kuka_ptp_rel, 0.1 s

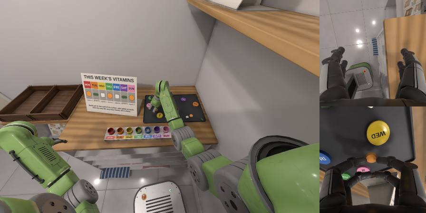R joints -8 25 25 62 148 125 7, 641 -70 46, 18 22 -96, -78 63 0, 18, tips 18 -20 131, 18 15 131, -18 10 128, -18 -10 128. L joints 40 -24 80 66 117 140 -115, 383 503 113, 8 27 -96, 96 -29 0, 126, tips 18 74 147, 18 -74 147, -18 -74 147, -18 74 147. Torso joints 712. Base. Camera 110 -14 695, 64 -12 -76, -19 -98 0

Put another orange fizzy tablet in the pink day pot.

R: PTP_REL {A1 0.13, A2 -2.74, A3 2.98, A4 2.03, A5 -2.30, A6 3.93, A7 -2.92}
R: GRIP(3.5)
R: SET_ring({ring_x 0.0, ring_y 0.3, ring_z 0.9})
L: PTP_REL {A1 0.01, A2 -0.07, A3 0.05, A4 0.05, A5 -0.01, A6 0.03, A7 -0.03}
